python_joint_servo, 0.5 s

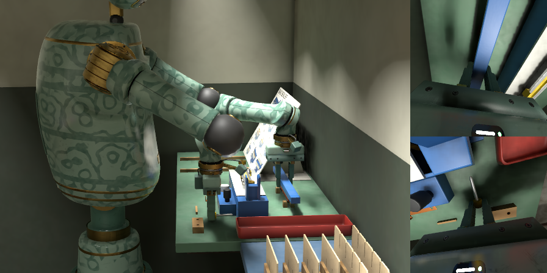R joints 68 24 -106 115 -152 93 -110, 293 -66 844, -1 0 -100, -1 -100 0, 16. L joints 58 16 -63 69 88 -109 -11, 530 122 874, 0 0 -100, -100 1 0, 25. Torso joints 391. Base. Camera 209 -1718 1425, 4 98 -21, 100 -5 -1
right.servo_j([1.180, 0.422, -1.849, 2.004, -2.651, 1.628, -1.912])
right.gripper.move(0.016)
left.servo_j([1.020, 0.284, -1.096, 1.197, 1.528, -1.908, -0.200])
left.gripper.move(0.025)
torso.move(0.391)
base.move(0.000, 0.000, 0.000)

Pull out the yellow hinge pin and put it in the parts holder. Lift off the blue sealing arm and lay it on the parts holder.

right.gripper.move(0.000)
left.servo_j([1.010, 0.279, -1.097, 1.181, 1.509, -1.887, -0.218])
left.gripper.move(0.000)
